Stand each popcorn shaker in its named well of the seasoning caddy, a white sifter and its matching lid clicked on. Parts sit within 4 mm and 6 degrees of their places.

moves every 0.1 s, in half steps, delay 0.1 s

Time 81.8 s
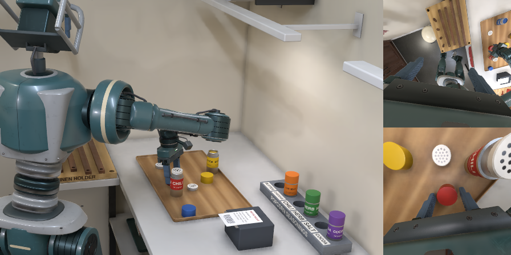C520 R496726731513599493455499410053e526653673 L388604752501600501597499475110e327569713

R500502500500500500460
R500502500500500500490
R500502500500500500490
R500502500500500500490
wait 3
R500482500
R502456498
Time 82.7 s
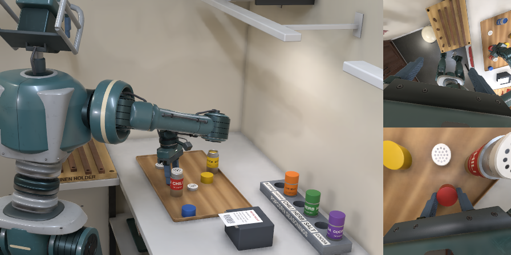C520 R496726732513599493455500410045e526653673 L388604752501600501597499475110e327569713

R502424494
R504400488
R509394470500500500500
R514402449
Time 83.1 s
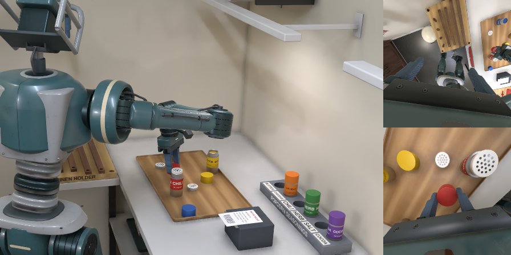C520 R497712730513599494456500410045e528648671 L388604752501600501597499476110e327569713

R520428427
R521452413
R519474421
R514488444
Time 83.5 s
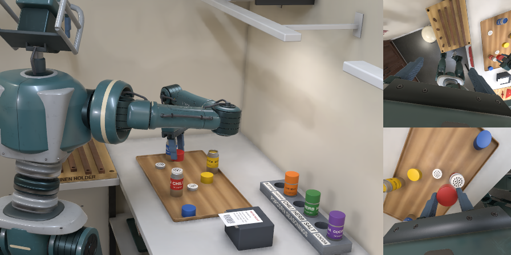C520 R500696716513599494456500410045e533641656 L388604752501600501597499475110e327569713

R507498472
R502500492
hold
R500500500
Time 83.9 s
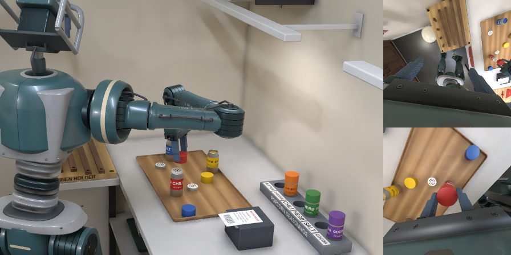C520 R502694708512599494456500410045e533639648 L388604752501600501597499476110e327569713

hold
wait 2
R496512502
R492524504
R490530504
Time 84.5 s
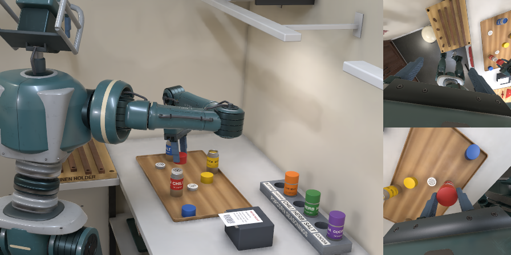C520 R501696709512599494456500410045e533639648 L388604752501600501597499475110e327569712

R490532504
R492532502
R496530500
R500528500
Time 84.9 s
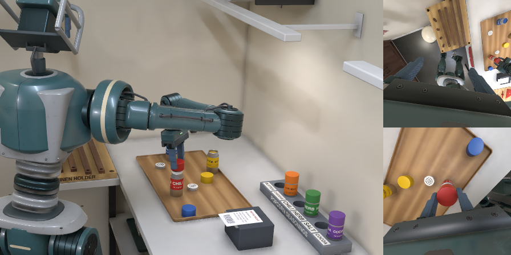C520 R500703709513599493456500410045e533641651 L388604752501600501597499475110e327569712

R500528500
R500528500
R500526500
R500522500
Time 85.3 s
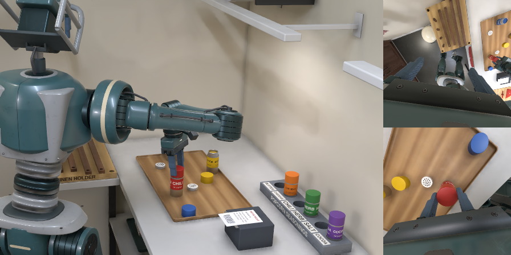C520 R500708709513599494456500410045e533643651 L388604752501600501597499475110e327569712

R500526498
R500528498
hold
hold
R500512498
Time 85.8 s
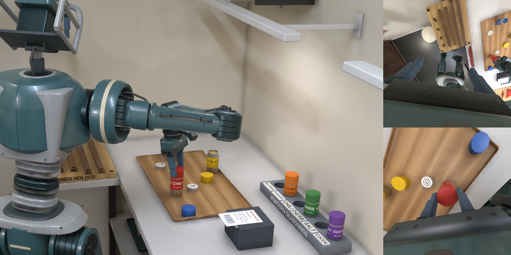C520 R499708709513599494455500410045e533643651 L387604751501600501597499475110e327569713

R502498498
R508484498
R520470495
R546460488
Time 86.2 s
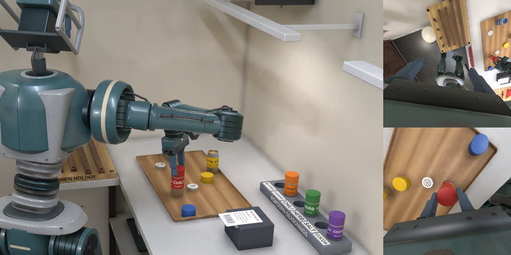C520 R501707709512599493456500410045e533643651 L388604752501600500597499476110e327569713

R573460484
R593466477
R601476475
R605484475
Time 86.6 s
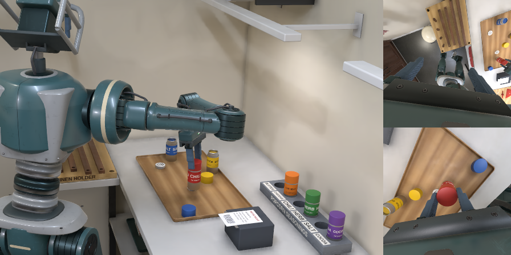C520 R517699705512599494456500410045e533638640 L388604752501600501597499475110e327569712

R607488474
R607492472
R605494473
R607494474
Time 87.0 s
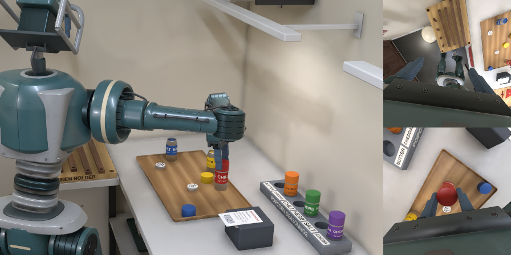C520 R539697699512599494455500410045e532634630 L388604752501600501597499476110e327569712

R605492477
R607494474
R605494473
R605494475
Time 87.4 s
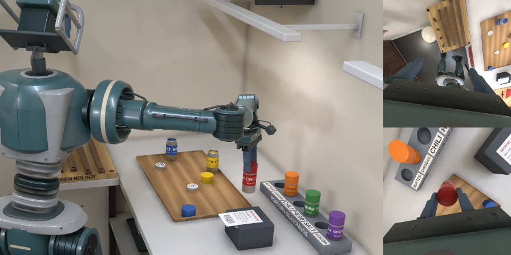C520 R565695693512599494455500410045e531633627 L388604752501600501597499475110e327569713

R605494477
R605494475
R605494475
R601494477
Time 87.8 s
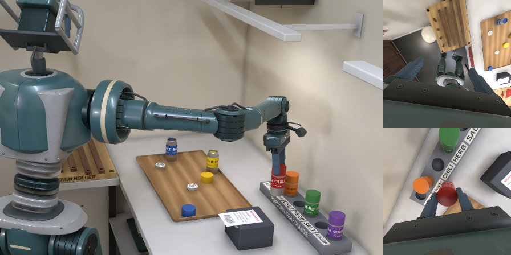C520 R585694688512599494455500410045e532635631 L388604752501600501597499475110e327569712

R593494479e508510562
R572496486e504504560
R548496492
R524498497
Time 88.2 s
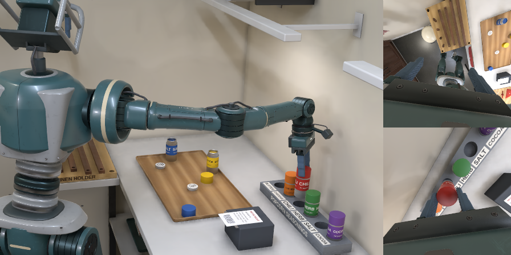C520 R602693683512599494455500410045e533637643 L388604752501600501597499476110e327569712

hold
hold
hold
R500500500
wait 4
R494510502
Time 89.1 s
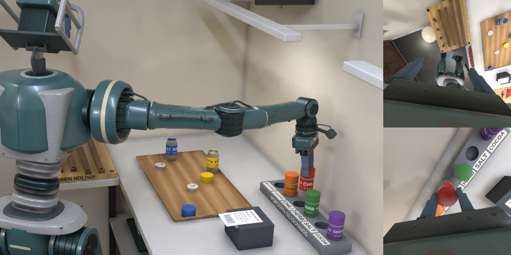C520 R604693683513599494456500410045e533637647 L388604752501600501597499475110e327569712

R490520504
R488526504
R486530504
R490532502
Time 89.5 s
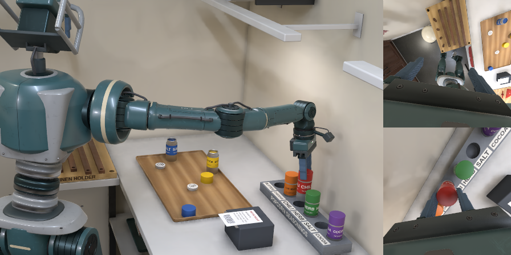C520 R602697684513599494456500410045e533638645 L388604752501600501597499475110e327569712

R496532500
R500532500
R500532500
R500524500
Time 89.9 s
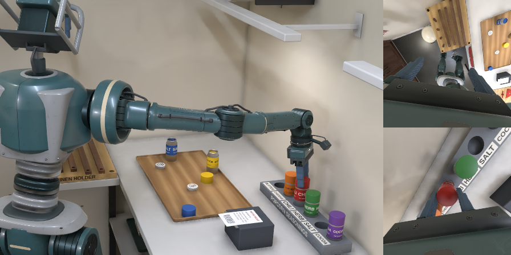C520 R601704684513599494455500410045e533640645 L388604752501600501597499475110e327569712

R500514500
hold
hold
hold
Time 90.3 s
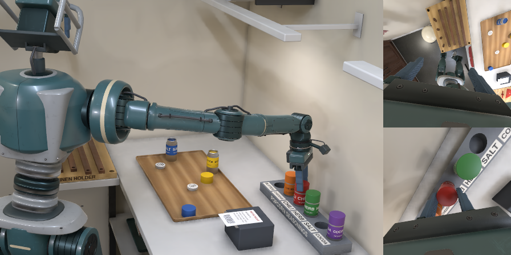C520 R601706684513599494456500410045e533641646 L388604752501600501597499476110e327569713

R500504500500500500513
R500500500
hold
hold
